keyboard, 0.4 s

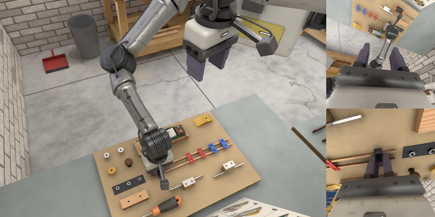R -18 766 368, 0 100 0, -91 0 -41, 16. L 90 306 375, 0 100 0, -79 0 -61, 52. Base. Camera 808, 0 76 65, 100 0 0

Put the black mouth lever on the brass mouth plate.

R> a2 r11 w3 e5 x5
